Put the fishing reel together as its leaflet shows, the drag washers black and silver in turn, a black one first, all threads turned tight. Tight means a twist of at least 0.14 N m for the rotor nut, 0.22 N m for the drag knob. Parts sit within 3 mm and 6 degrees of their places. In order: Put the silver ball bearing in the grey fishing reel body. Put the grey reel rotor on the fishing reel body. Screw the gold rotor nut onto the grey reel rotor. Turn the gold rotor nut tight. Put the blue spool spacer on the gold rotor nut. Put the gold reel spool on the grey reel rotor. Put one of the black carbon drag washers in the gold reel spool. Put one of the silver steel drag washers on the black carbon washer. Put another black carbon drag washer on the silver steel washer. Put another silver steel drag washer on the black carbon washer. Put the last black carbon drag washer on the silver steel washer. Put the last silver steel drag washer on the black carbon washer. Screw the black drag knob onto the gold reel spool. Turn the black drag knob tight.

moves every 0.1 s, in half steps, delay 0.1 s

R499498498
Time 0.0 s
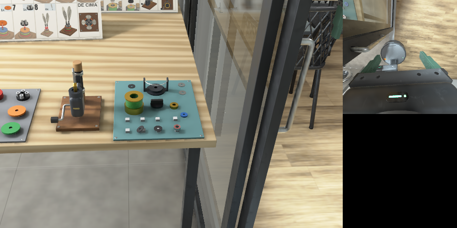C537 R610597464500600500596500529110e595519374

R500500489
R503500473
R507502449
R510504424500500500487
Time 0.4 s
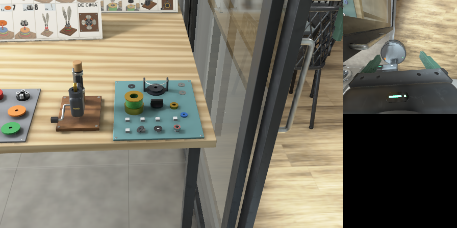C537 R610597460500600500596500529110e595519372

R510508405
R504514396500500500487
R498522396
R489530400500502500487
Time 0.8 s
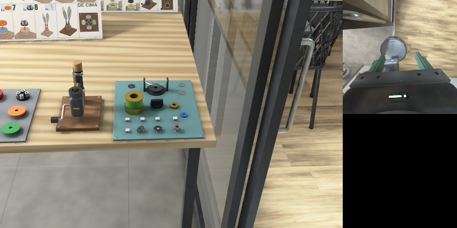C537 R612600440500600500596500529084e595517355

R475540409500506500500
R458552422500508500487
R443560442498510501500
R431562462498512501487
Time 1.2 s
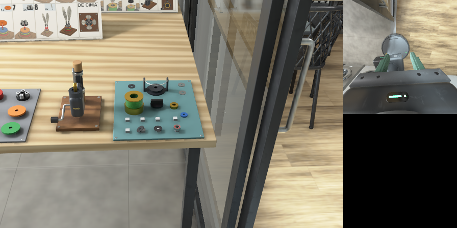C537 R605610422500600501597500524058e597518336

R420562480498512501500
R414562493500512500487
R411558501500510500500
R408554504501510502500
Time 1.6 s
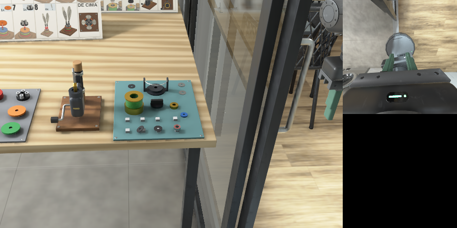C537 R588623418501600500599499516032e600518338

R406550505499508503500
R404546505499506503500
R403542504501506502500
R406536500
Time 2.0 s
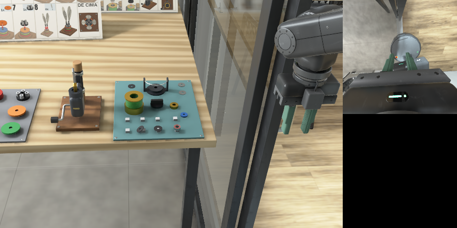C537 R568634418501600500599499510032e596517351

R423528499
R446518498
R470508500
hold
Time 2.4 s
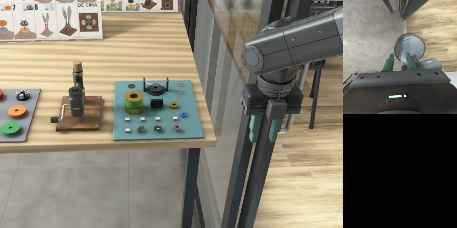C537 R553639418501600500600499509032e589518359

R498500501
hold
hold
B503504500
B511513500
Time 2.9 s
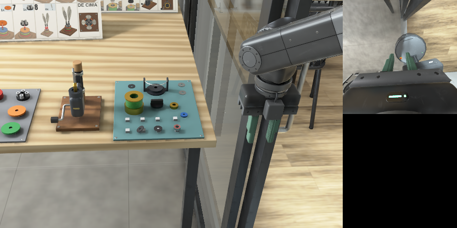C537 R553639418500600500600500509032e588518360

B520526500
B528536500
B533542500
B533542500
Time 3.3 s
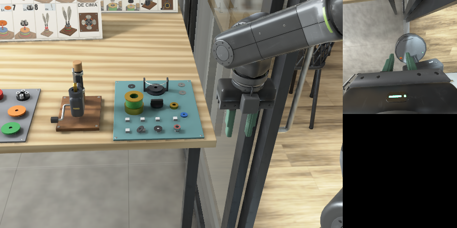C537 R539639423500600500600500509032e576518364

B529537500
B522527500
B512515500
hold
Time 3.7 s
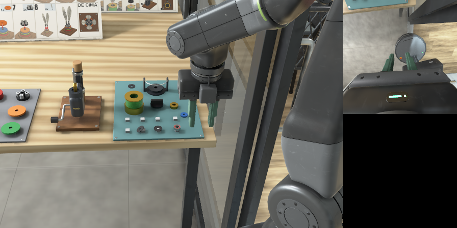C537 R521640431500600500600500509032e558518372

hold
hold
hold
hold
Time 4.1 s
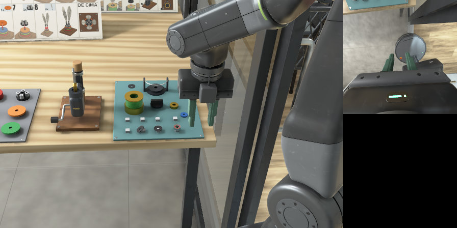C537 R522639430500600500600500509032e556518372

hold
hold
R497508514
R493516532
R488530560
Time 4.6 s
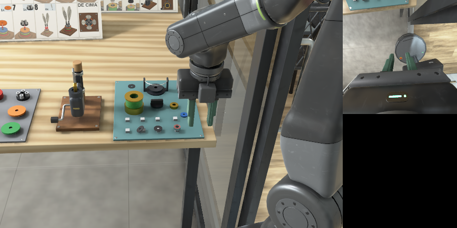C537 R521640431500600500600500509032e555518373

R483544581
R479554593
R478556596
R479558593
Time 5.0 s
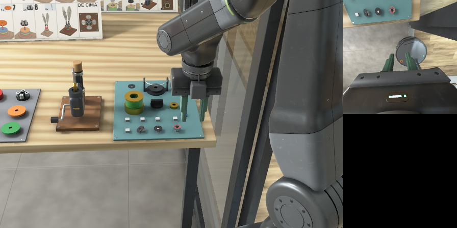C537 R517649447500600500600500509032e543522390

R480560590
R480564586
R482566579
R489560557
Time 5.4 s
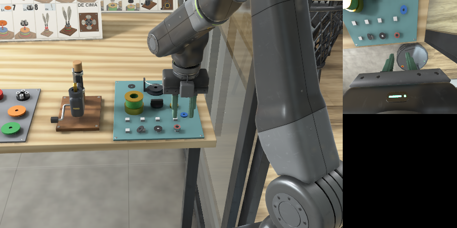C537 R513662467500600499600500509032e532533410

R493546534
R499528513
R499514503
hold
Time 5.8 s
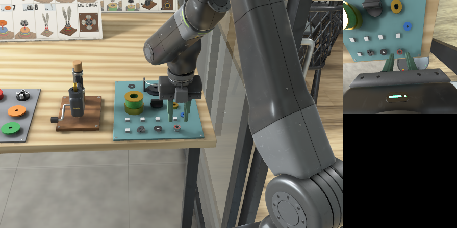C537 R511673476500600500600500509032e527541421

hold
R502498499
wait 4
R503498497
hold
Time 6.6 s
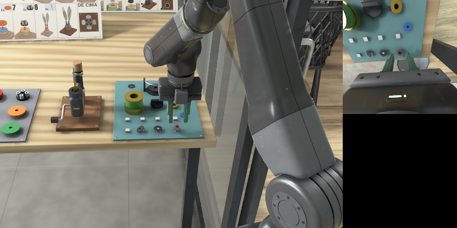C537 R511673476500600500600500509032e527541421

hold
hold
R500510500
R498522501500498500500
R498526501
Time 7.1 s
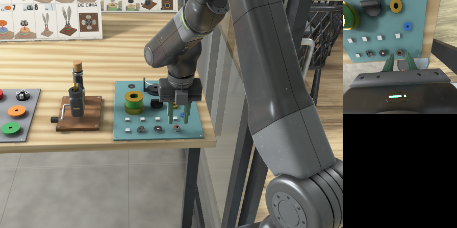C537 R511675476500600500600500509032e527541422

R501522497
R503512497
hold
hold
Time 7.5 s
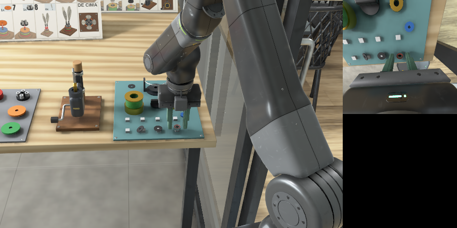C537 R511679476500600500600500510032e525544424

R499498498500500500488
hold
R502500499
hold
hold
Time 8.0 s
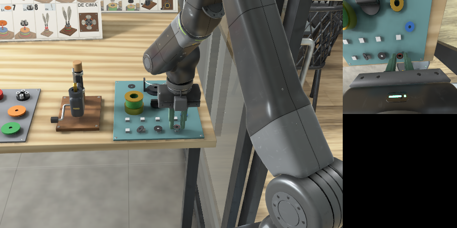C537 R511679476500600500600500510020e525544425

R501498497500500500497
R501498497500500500496
hold
R500500500
hold
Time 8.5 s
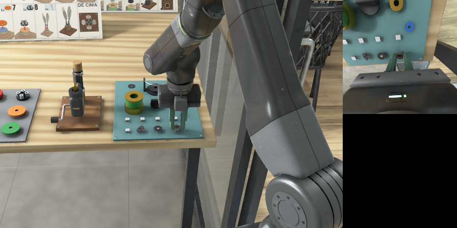C537 R511679476500600500600500510019e525544425

hold
hold
R501484497
R499464498
R483440500
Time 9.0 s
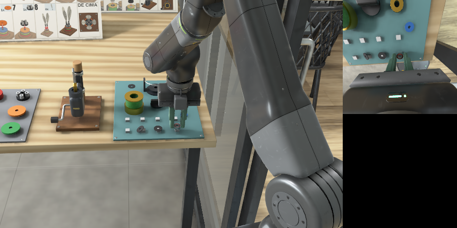C537 R511677476500600500600500510019e525544424

R465424502
R443420506
R426424508
R415432508
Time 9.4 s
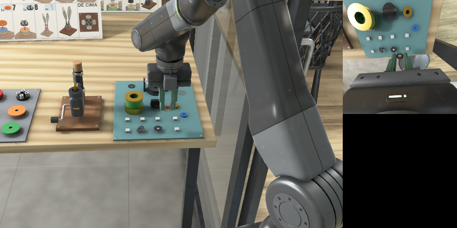C537 R501661477500600500600500510019e527538417

R411436507
R407440508
R405444509
R405448509
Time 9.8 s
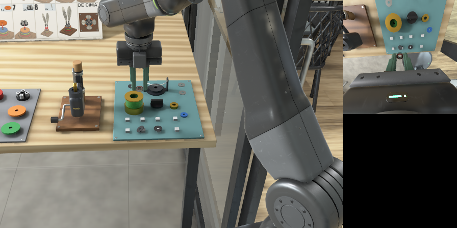C537 R482648479501600500600499510019e521538412

R403450510
R402456511
R402460511
R402466511
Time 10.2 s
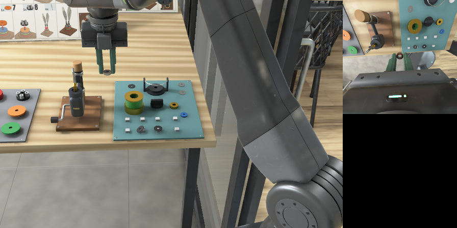C537 R460638482501600500600499510019e513543413

R405472509
R426488506
R451502505
R475508503
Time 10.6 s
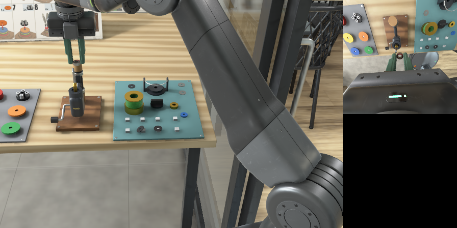C537 R442634484501600500600499510019e502553415

R492508501
hold
hold
hold
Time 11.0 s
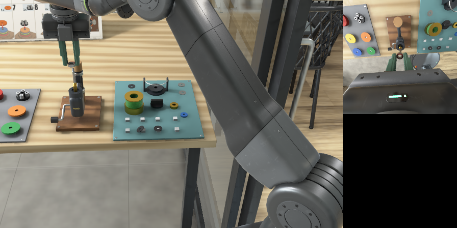C537 R439635485500600500600500510019e499556416

hold
hold
R504498499
R506498498
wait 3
R502504499
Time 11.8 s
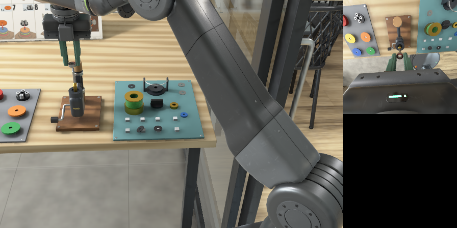C537 R440635484500600500600500510019e499556416

R503514501
R503524501
R504532499
R503542497501502502500
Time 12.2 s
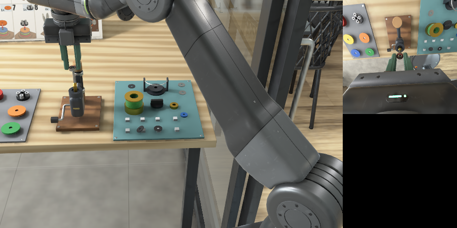C537 R440639485500600500600500510019e499557417

R503546497
R502540499
R502532499
R504530499
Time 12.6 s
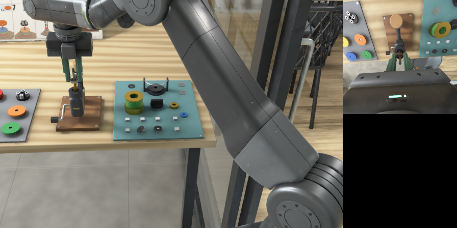C537 R440649485500600500600500509019e497559418

R502532499
R502526499
R502514499500500500510
R502504499500500500508
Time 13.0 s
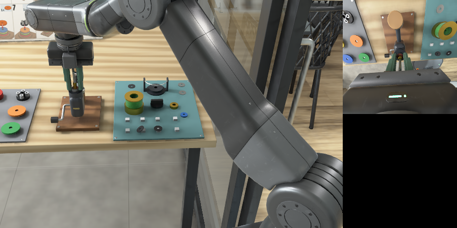C537 R440655485500600500600500509019e496561419

R502502499
hold
hold
hold
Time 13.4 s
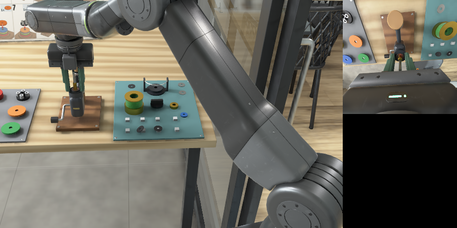C537 R440656485500600500600500509027e496562419

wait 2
R504480499
R504460499
R504432499
R504416499500500500540
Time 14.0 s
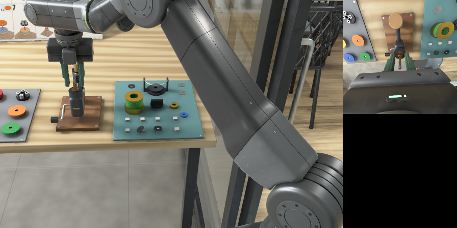C537 R440650485500600500600500509027e497560419

R507420502500500500540
R516440509500500500540
R538466529500500500540
R562488547500500500533
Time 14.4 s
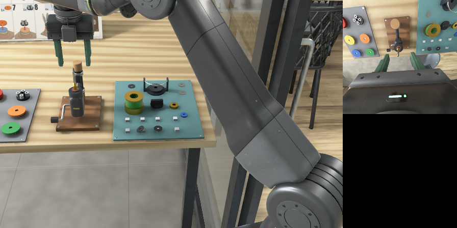C537 R442635486500600500600500509067e500556417

R580506560
R587516562
R587526564
R585532565
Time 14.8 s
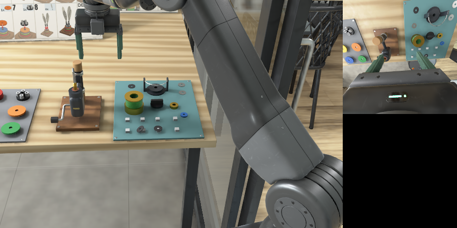C537 R459638499500600500600500509093e507554423

R585538563
R582540561
R582544561
R580550560
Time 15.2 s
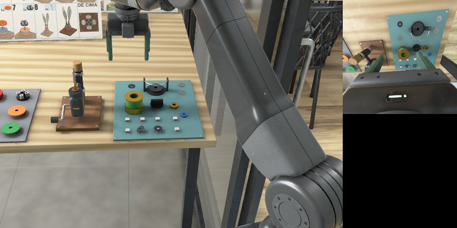C537 R477646513500600500600500509093e513558432

R576558555
R567560550
R549556535500498500500
R531546521
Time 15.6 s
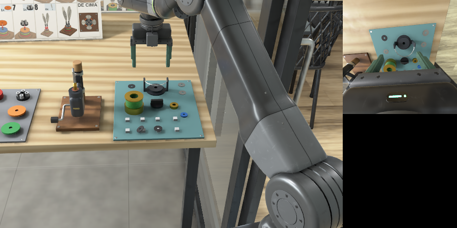C537 R492659525500600499600500509093e519565442

R514528510
R507514502
R502504499
hold
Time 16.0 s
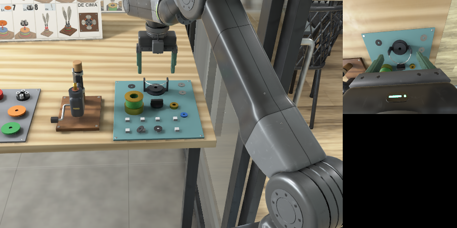C537 R494665527500600499600500510093e520569446

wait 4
R499498496
hold
hold
hold
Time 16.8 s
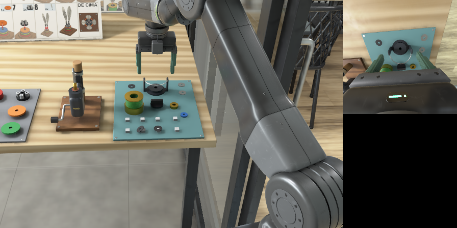C537 R494665527500600500600500510093e520569446

R502506499
R504518500500502500500
R504532500
R502540499
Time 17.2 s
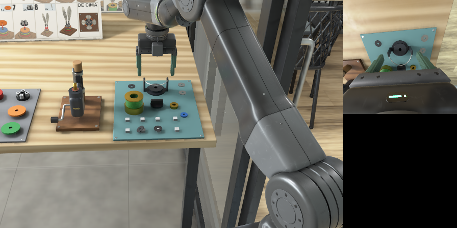C537 R494667527500600500600500509093e520570446

R501532497
R501518497
R502508499
R502502499
